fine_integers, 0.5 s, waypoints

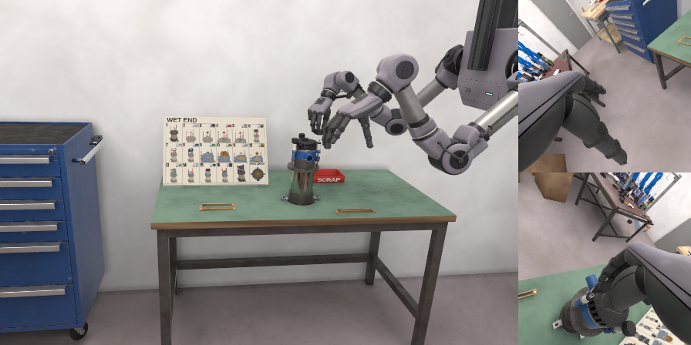R 529 -323 320, 0 0 -100, 70 71 1, 18, tips 15 32 124, 22 65 125, 5 65 125, -12 43 55, -28 40 51. L 590 285 412, 0 0 -100, -100 0 0, 96, tips 15 12 123, 26 -105 124, 5 -106 125, -16 -106 122, -40 -102 103. Base. Camera 900 1314 653, -7 -95 -30, -100 6 4
52916,-32331,32007,11931,29042,77,1785,1518,3177,12426,2205,6466,12476,500,6459,12493,-1176,4258,5528,-2779,4032,5055,58982,28511,41239,22210,-22217,2,9600,1504,1202,12308,2592,-10546,12442,500,-10622,12529,-1612,-10634,12168,-3973,-10203,10318,0,0,0

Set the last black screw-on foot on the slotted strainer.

52629,-32577,30127,11954,29035,79,284,1706,5035,11809,2105,5565,12190,500,5464,12094,-1154,4178,5576,-2737,3959,5105,58982,28481,41315,22209,-22213,0,9600,1502,1195,12310,2592,-10541,12444,500,-10617,12530,-1612,-10633,12168,-3972,-10201,10319,-4,-3,0
